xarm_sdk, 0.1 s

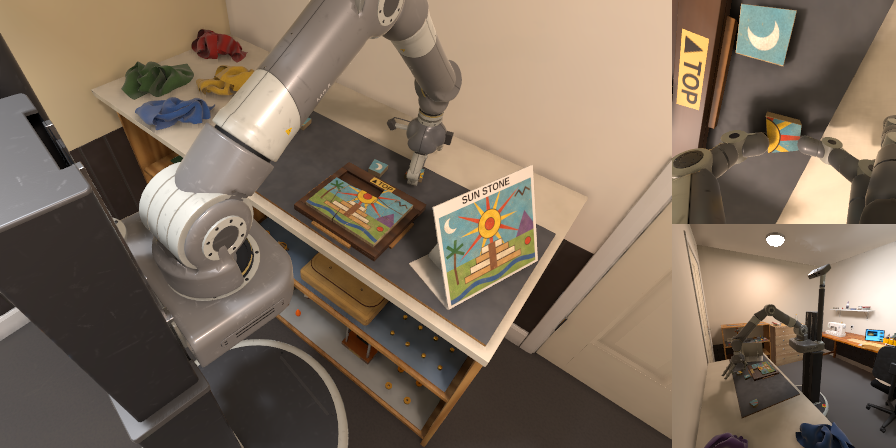R 697 75 827, 4 2 -100, 90 43 4, 32, tips 0 -29 158, 30 120 161, 0 26 160, -30 120 161. Base. Camera -64 -411 1570, 46 49 -74, 75 -66 3
arm.set_servo_cartesian([696.7, 75.0, 827.4, 177.5, 0.0, 115.7])
arm.set_gripper_position(178)
arm.move_thumb(0.0, -29.4, 158.0)
arm.move_index(30.3, 120.0, 161.1)
arm.move_middle(0.0, 25.9, 159.9)
arm.move_ring(-30.3, 120.4, 160.9)
base.move(0.0, 0.0, 0.0)

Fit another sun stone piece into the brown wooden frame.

arm.set_servo_cartesian([696.9, 75.1, 837.7, 177.4, 0.0, 115.7])
arm.set_gripper_position(95)
arm.move_thumb(0.0, -26.0, 156.9)
arm.move_index(30.3, 112.2, 166.9)
arm.move_middle(0.0, 19.9, 157.9)
arm.move_ring(-30.3, 111.8, 167.5)
base.move(-0.1, 0.0, 0.0)
